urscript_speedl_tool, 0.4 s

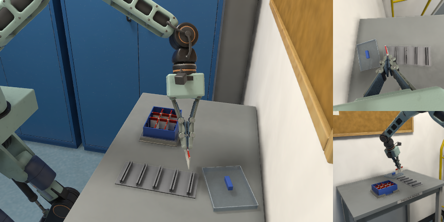R 67 489 647, 6 88 -48, -100 2 -9, 1. Base. Camera 608, 1 52 85, 100 -2 0

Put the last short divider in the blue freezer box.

speedl(in_tool([-0.098, 0.034, -0.060, 0.36, 0.03, -0.63]), a=5)
rq_move(255)
set_base([0.000, 0.000, 0.000])
